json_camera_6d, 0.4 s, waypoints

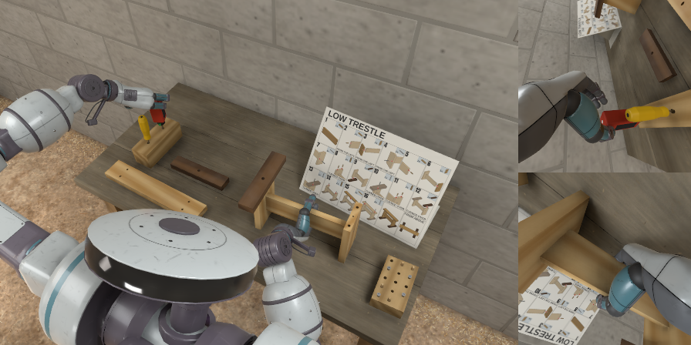R 162 96 1374, 43 -79 43, 11 52 85, 25, tips 22 29 150, 30 81 151, 7 66 151. L -365 -237 1511, 11 -9 99, -99 -6 10, 57, tips 21 -19 153, 30 -96 154, 6 -97 154. Base. Camera 1222, -4 -64 -77
{"right": {"position": [0.162, 0.096, 1.374], "rotation": [0.895, 0.321, -0.311, 0.111, 0.516, 0.850], "gripper": 0.025, "thumb": [0.022, 0.029, 0.150], "index": [0.030, 0.081, 0.151], "middle": [0.007, 0.066, 0.151]}, "left": {"position": [-0.365, -0.237, 1.511], "rotation": [-0.049, 0.994, 0.097, -0.993, -0.059, 0.104], "gripper": 0.057, "thumb": [0.021, -0.019, 0.153], "index": [0.030, -0.096, 0.154], "middle": [0.006, -0.097, 0.154]}, "base": [0.000, 0.000, 0.000]}

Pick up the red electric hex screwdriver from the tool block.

{"right": {"position": [0.162, 0.096, 1.374], "rotation": [0.895, 0.314, -0.317, 0.117, 0.520, 0.846], "gripper": 0.010, "thumb": [0.026, 0.072, 0.136], "index": [0.030, 0.065, 0.148], "middle": [0.007, 0.059, 0.148]}, "left": {"position": [-0.361, -0.233, 1.564], "rotation": [-0.069, 0.993, 0.099, -0.989, -0.081, 0.121], "gripper": 0.057, "thumb": [0.022, -0.019, 0.153], "index": [0.030, -0.096, 0.154], "middle": [0.006, -0.097, 0.155]}, "base": [0.000, 0.000, 0.000]}
